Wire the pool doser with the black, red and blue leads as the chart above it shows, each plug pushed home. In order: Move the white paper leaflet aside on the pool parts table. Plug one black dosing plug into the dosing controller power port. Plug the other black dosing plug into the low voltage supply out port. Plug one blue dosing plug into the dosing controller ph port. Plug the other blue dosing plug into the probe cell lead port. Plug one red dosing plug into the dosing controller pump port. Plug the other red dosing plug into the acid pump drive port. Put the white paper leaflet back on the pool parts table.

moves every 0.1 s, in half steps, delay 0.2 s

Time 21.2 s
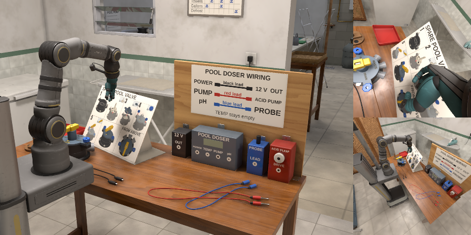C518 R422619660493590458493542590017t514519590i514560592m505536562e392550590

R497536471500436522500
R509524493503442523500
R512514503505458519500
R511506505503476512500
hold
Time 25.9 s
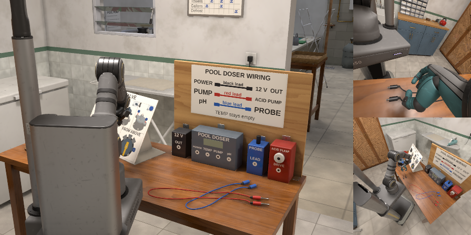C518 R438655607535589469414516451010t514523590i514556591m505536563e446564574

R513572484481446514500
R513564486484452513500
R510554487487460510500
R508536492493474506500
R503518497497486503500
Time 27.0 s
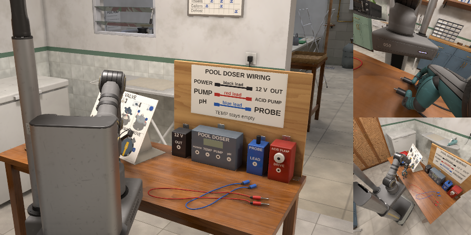C518 R441672603538588472443499418010t514523590i514556591m505536563e445576586

R509538495
R505532498
R503522499
R502512501
hold
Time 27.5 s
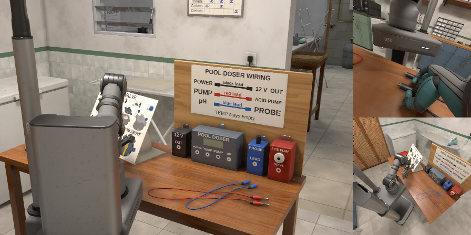C518 R442679602538588472442499418010t514523590i514556591m505536563e446580588

hold
hold
Rt500503500i500497500
R503500499t500505500i500495500
hold
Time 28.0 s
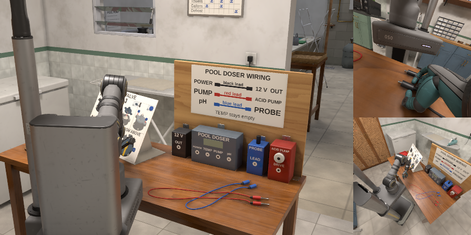C518 R442680602538588472442499418010t514523590i514556591m505536563e446580589

Ri500495500
R501500498i500495500
Rt501500498i501496498m500500499
Rt501509495i502490494m500500498
Rt503517490i504484489m500500497
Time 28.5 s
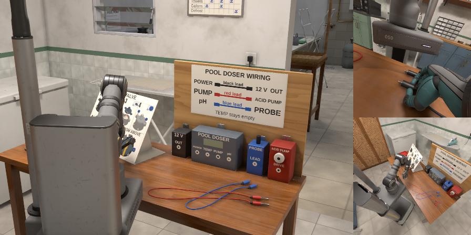C518 R442680602538588472442499418003t514527591i515550592m505536563e446580589

Rt502518490i503484489m500500497
R502500501t503520489i504483489m500500497
Ri504482489m500500497
hold
Rt502519488i504482488m500500497
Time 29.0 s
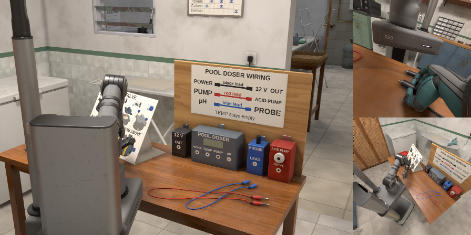C518 R442680602538588472442499418001t515528590i516549591m505536559e446580589

hold
R500498500
R500492500m500500498
R502482501
R505464504504498495500
R511452511511494489500m500501499
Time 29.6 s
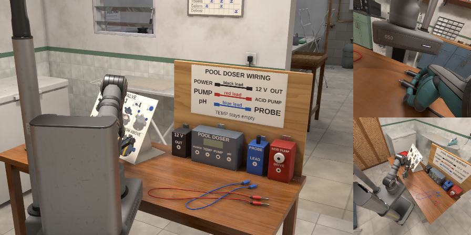C518 R442679602538588472442499418001t515529590i515549591m505536555e446580588

R519456523522490474500
R528468536533484464500
R538480549545480460500
R547486559552476463500
R556488569556472469500
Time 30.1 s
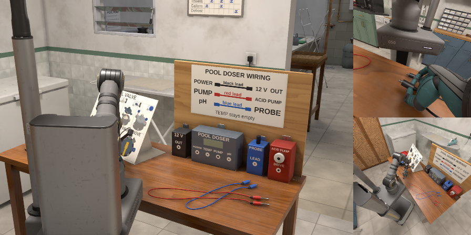C518 R446672607552584487449518416001t515529590i515549591m505537553e442572583

R563488577559468477500e482466464
R574490583559464488500e495468465
R584492585556458495500
R594496581552452500500
R602496573549446503500
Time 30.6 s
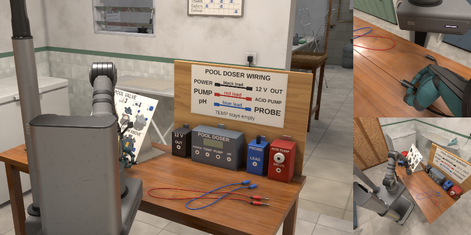C518 R459669623564570531473559424001t515529590i515549591m505537553e439565576

R609498561543442505500
R614498550542440504500
R614496537538438503500
R614494522537436500500
R614490507535436495500
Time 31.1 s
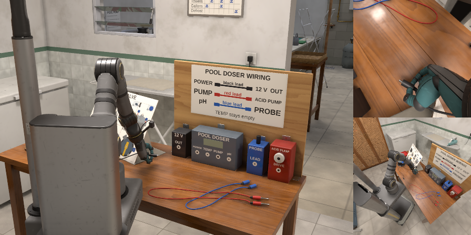C518 R480668639541554573497581442001t515529590i515549591m505537553e449562572

R612486497535436493500e596506469
R605486483534436491500
R597486476530436491500
R588490467525434493500
R579496466517432496500
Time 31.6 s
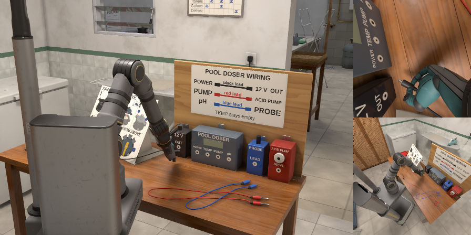C518 R501665641504532595522592468001t515529590i515549591m505537553e467563566

R567508470500434500500
R557520478482440501500
R542524492470454500500
R531524504467466497500
R518514508474482495500
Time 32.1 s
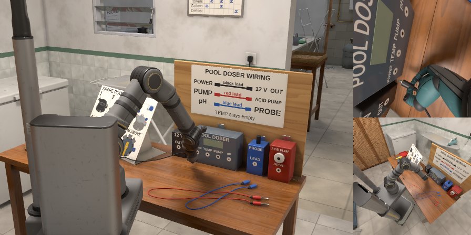C518 R515666635459531586534592483001t515529590i515549591m505537553e478571568

hold
R504502502
hold
hold
hold
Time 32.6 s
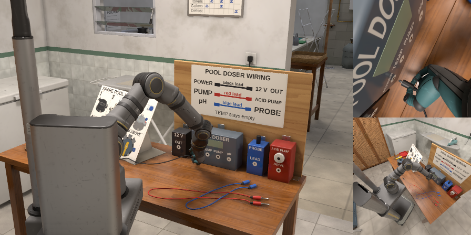C518 R518669636453541578538589475001t515529590i515549591m505537553e478575572

R502498510
R506496518
R507496520500502500500
R507496518
R507498514
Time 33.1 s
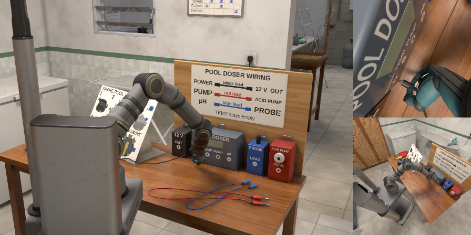C518 R518668638453541578538589475001t515529590i515549591m505537553e478576573

R506498511
hold
hold
hold
R507498509
R509498515
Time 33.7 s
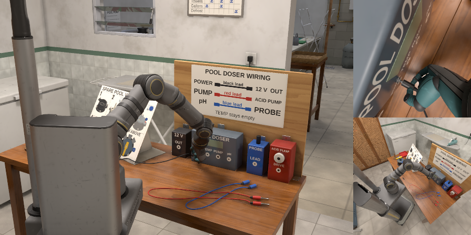C518 R519668640454541578537589475001t515529590i515549592m505537553e478577574

R511496520
R512494523
R511492524
R511492524
R507494518t505518489i505481486m500501499
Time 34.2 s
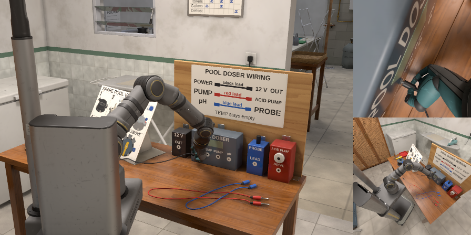C518 R520668642454542578537589475001t513530589i515550592m505537553e478578575

R506494516
R503498508
R500500500
R499502497
hold
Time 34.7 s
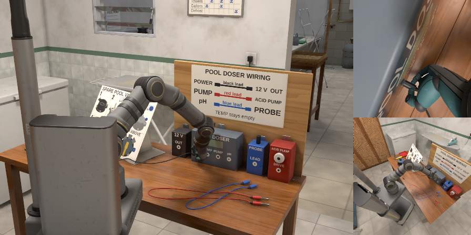C518 R521668642454541578537589475001t512530589i515550592m505538552e478578575

hold
hold
R500500500
R499500497
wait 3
R499498497t501510495i502490495
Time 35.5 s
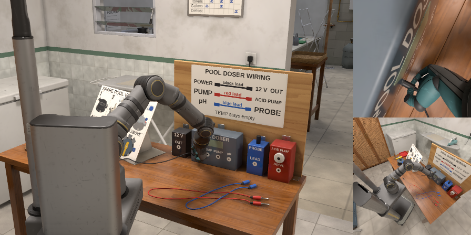C518 R520668641454541578538589475002t514529590i515549592m505538552e478578574

Rt499500500i500499500
Rt500499500i500501500
Rt500498500i500502500
Rt501498499i500502499
Rt500497499i500502499
R500500500t500495500i499505499m500499504
Rt500497501i499504500m500499505
hold
Rm500500505
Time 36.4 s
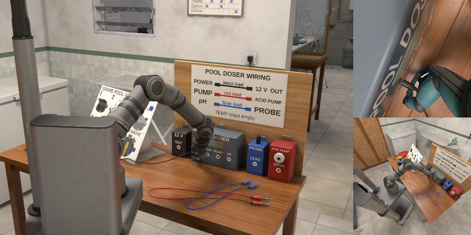C518 R520668641454541578538589475009t514524589i515554591m505538554e478578574

Rm500500505
R501498498
R509492484498502499500m500500503
R523482462495504496500
R528480444487512490500
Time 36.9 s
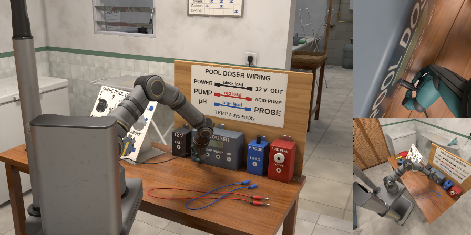C518 R520668641454541578538589475011t514523590i514556592m505537561e478577574

R526486437475524483500
R508496440464536476500i500499500
R486500446459546474500
R458502450459550478500
R434504457463550484500
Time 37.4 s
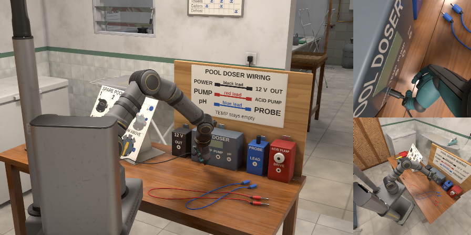C518 R525666629470557577541580457011t514523590i514556592m505537562e469570573

R410508462465550490500
R391512465466550494500e364502529
R377512463465552496500e349518530
R367512461465554496500e346528520
R359508458463556495500e349536504
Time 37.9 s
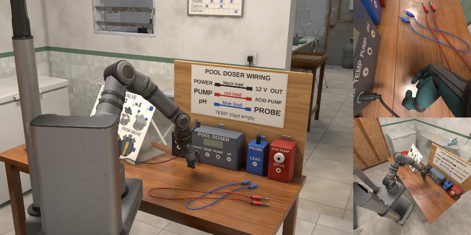C518 R510668620501577564526561425010t514523590i514556592m505537562e444568579

R353506453462558493500e349546493
R350504450460558492500e359550480
R349502447459556489500
R347500446457552488500
R348500445457548488500
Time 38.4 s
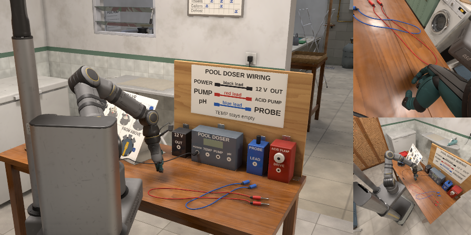C518 R480670610526590536494539408010t514523590i514556592m505537562e414576577

R351502446456544490500
R355504448457540495500
R367504455459534500500
R384504462462526503500
R414502472470518505500
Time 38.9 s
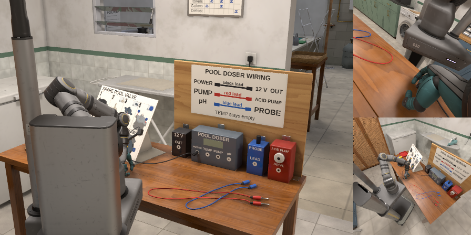C518 R450671597538592499465513407010t514523590i514556592m505537562e401582570

R449500483
hold
R494500498
hold
hold
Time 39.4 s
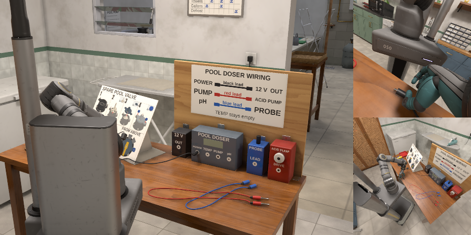C518 R436671592536591480456498410010t514523590i514556592m505537562e399584570

hold
hold
R502500501
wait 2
R506516500500502500500
R510530502500504500500
R512540503500506500500
R509540504
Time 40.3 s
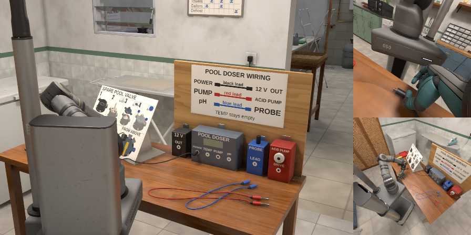C518 R436673592535591480455498411010t514523590i514556592m505537562e399586572

R507534503
R504524502
R502514501
hold
hold
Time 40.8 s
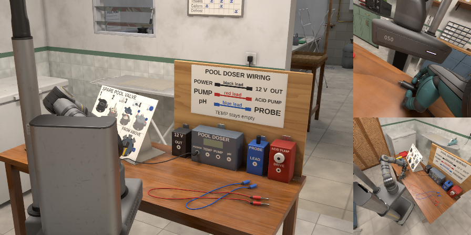C518 R437680593535591479453497412010t514523590i514556592m505537562e400590575

hold
Ri500499500
Rt501504500i501495500
hold
R501498498i501495500
Rt500503500i500495500
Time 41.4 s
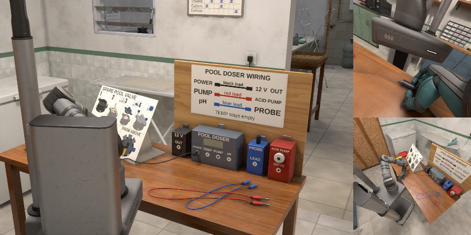C518 R437680593535591479453498412008t514525590i515553592m505537562e400590575

Rt500499500i500498500
Rt500506496i501492495m500500499
R502500501t501514492i503486490m500500497
Rt502519488i504483487
Rt503518490i504484489m500500497
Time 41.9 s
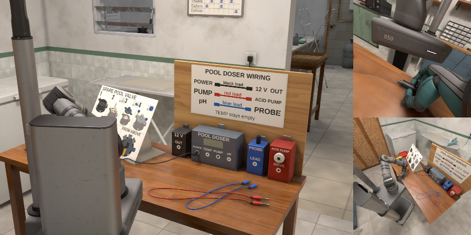C518 R437680592535591479453498412002t515527589i515548590m505537561e400590575

Rt503519490i503483490m500500497
hold
Rm500500497
R502498501t503519489i504483489
hold
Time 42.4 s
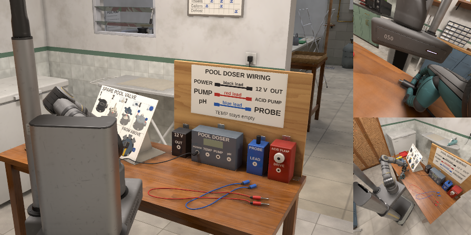C518 R437680593535591479453498412002t515528590i516548591m505537557e400590575

R502492501m500500498
R503484499
R506468502502498501500
R510454506504494502500m500501498
R525446523510482506500
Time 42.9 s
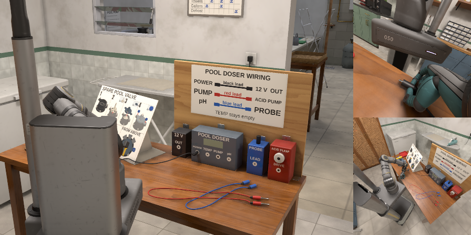C518 R437678593535591479453498412002t515528590i515548591m505537554e400588574

R546448541519466512500e511462485
R563458557525454517500
R574468566529448519500
R580476573531446519500
R585484577532446518500
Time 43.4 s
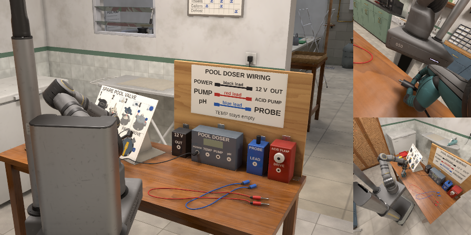C518 R445669600530595496471505404002t515528590i515548591m505538553e403580572

R586490580532444516500e532488516
R590494581533444514500e530496521
R593498583532444511500
R596502582533442510500
R598504582532442507500
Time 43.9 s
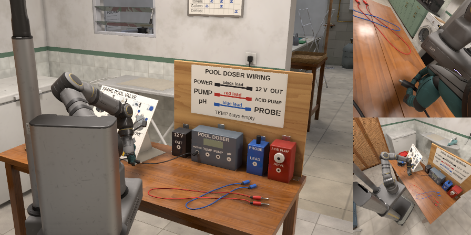C518 R463666619511595529511528405002t515528590i515548591m505538553e411577576

R598506581533442505500
R597508578532442502500
R597510578532442501500
R593510574531442498500
R588510570530444495500
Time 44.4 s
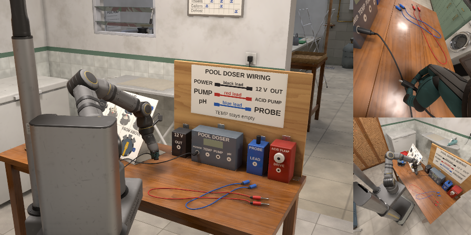C518 R483667636490586549546548425002t515528590i515548591m505538553e425576583

R577508560526450494500
R563506552525458493500
R542504535518472494500
R522502520512484498500
R508500508
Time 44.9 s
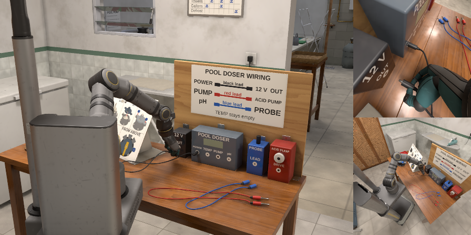C518 R496669648475578557568556453002t515528590i515548591m505538553e441577586

hold
hold
hold
R502500510503506499500
R503500519503510497500
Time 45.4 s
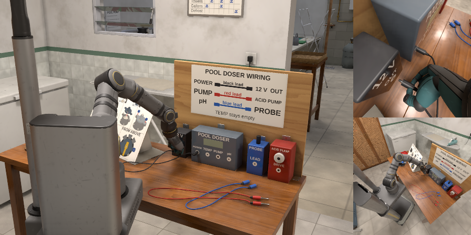C518 R498669650473576559570558458002t515528590i515548591m505538553e443576586

R506500522503510497500
R507500520
R507500514
R507498509
R506498507
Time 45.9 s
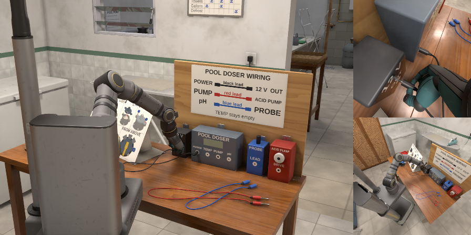C518 R499669653477575561569557456002t515528590i515548591m505538553e442579588

hold
hold
hold
R504498510
R506496516
R509496521
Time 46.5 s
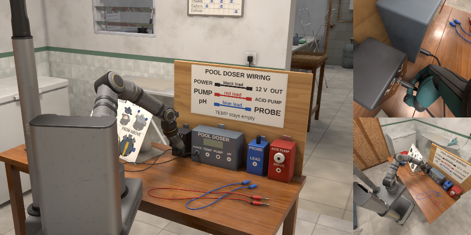C518 R499669654477576561569557455002t514528590i515548591m505538553e442579588

R507494525
R509494525
R509494525
R507496520
Rt504517490i504481487
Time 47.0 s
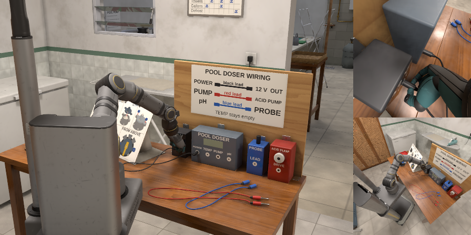C518 R500669656477576561568557455001t513530589i515549591m505538553e443581589

R501498507
R501500498
R499500497
hold
hold
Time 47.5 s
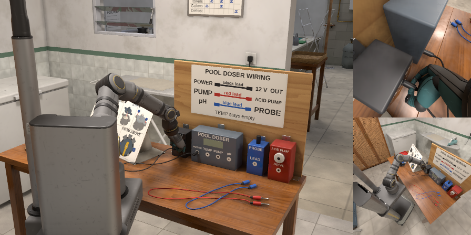C518 R500669656477575562569557455001t513530589i516549591m505538553e443581589

hold
R498498499
R499498497
hold
R499498497
hold
R499498497
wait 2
Rt502509495i502489494
Rt499500500i500499500
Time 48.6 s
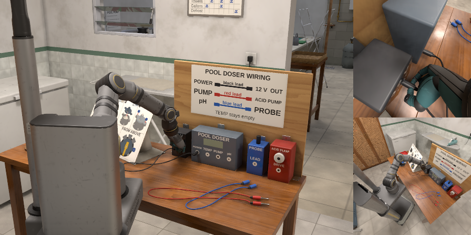C518 R500669656477575561569557456001t514529589i516549592m505538553e442580589

Rt500499500i500501500
Rt499498500i497501499
Rt500498499i499501499
Rt500497499i499502499
Rt500495500i499505499m500499504
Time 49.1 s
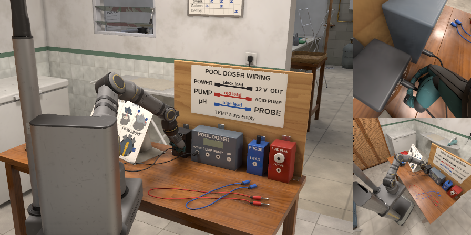C518 R500669656477575561569557456005t514527589i516552592m505538553e442580589

Rt501497501i499505499m500498506
Ri499503500m500499507
Rm500500506
Rt500500501
R501498498i500499500
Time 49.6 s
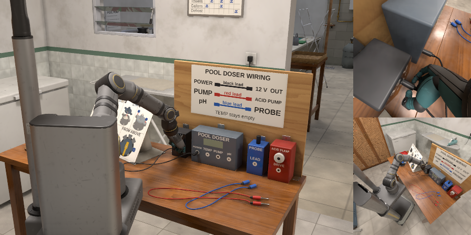C518 R500669656477575561569557456010t514523590i514557591m505537560e442580589

R506486485m500500501
R517464466m500500501
R535446439498504495500
R557440411495506491500
R577452394490510487500
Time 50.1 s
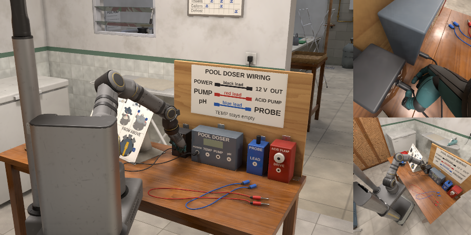C518 R502664651478576561569557455010t514523591i514556591m505537562e442576586

R595470384487514484500
R605492386485518479500
R611510391484522476500
R618524396483522473500
R620530401481524473500
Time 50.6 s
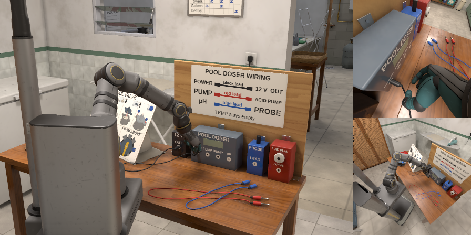C518 R522659628494582557570544444010t514523591i514556591m505537562e445571582

R621536403477524471500e527570548
R620538405477524471500e530586552
R618538406476526470500e536596550
R615538407475526472500e543600542
R604532412476526475500
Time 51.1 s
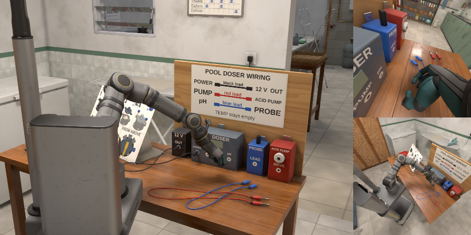C518 R548666607519588543566521427010t514523591i514556591m505537562e451584590

R591526423476524479500
R565516443483520484500
R537508468
R516502487
hold
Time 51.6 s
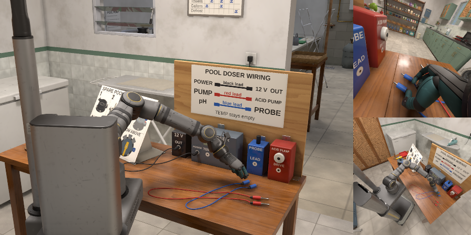C518 R566671592537590525555501416010t514523591i514556591m505537562e459601595

hold
hold
R504514506498502499500
R510530508498504499500
R511540511
R510540508500504500500
